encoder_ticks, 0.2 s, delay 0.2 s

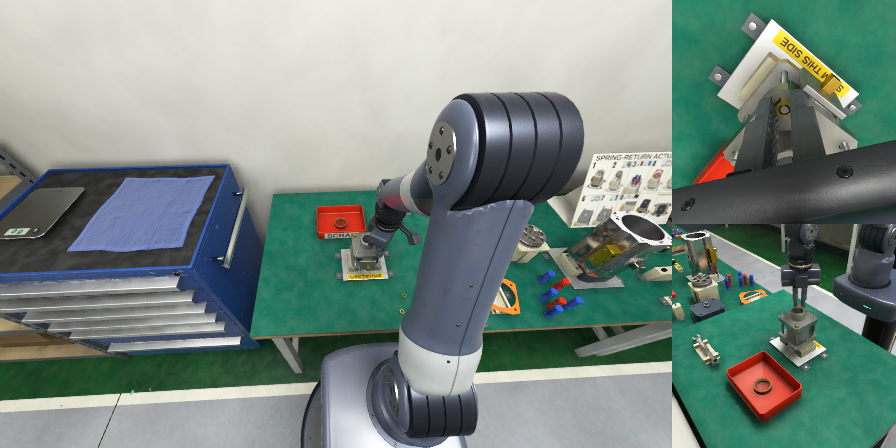R joints 1 28 107 0 46 123, 423 -5 143, 0 0 -100, -83 56 0, 13. Torso joints 532. Base. Head -3 50. Camera 17 149 753, 64 -3 -77, -5 -100 0
2057,2363,3261,2048,2566,3452,13,532,0,0,2048,2014,2616

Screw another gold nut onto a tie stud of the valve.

2056,2364,3262,2052,2561,3921,28,532,0,0,2048,2015,2615
